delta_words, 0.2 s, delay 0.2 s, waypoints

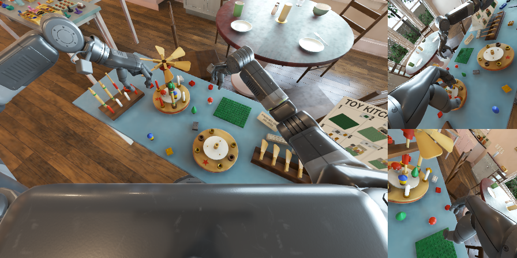R 119 516 538, 0 100 -1, -29 1 96, 51, tips 15 14 124, 24 80 125, 6 80 125, -10 40 66, -21 39 60. L -197 373 373, 1 100 0, -90 1 -43, 38, tips 15 -20 124, 24 -74 126, 6 -73 125, -10 -40 66, -21 -39 59. Base. Head 0 62. Camera 704, 0 89 46, 100 0 0

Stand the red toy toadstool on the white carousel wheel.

R left 18 down 90 away 19 tipaway 1 cw 3 open 1t500500501i500500500m500500500r500500500l500500500 L left 3 away 2 tipaway 0 close 1t500500500i500500499m500500500r500500500l500500499 B500500500 E500498
